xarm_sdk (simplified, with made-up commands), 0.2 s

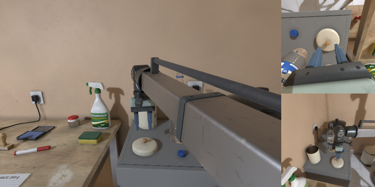R 385 812 106, 0 0 -100, -80 60 0, 42. Camera 43 394 375, 61 76 -23, 77 -63 -4
arm.set_servo_cartesian([385.1, 811.8, 106.3, -179.9, 0.0, -126.7])
arm.set_gripper_position(379)

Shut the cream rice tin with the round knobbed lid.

arm.set_servo_cartesian([387.0, 812.6, 85.3, -179.9, 0.0, -126.8])
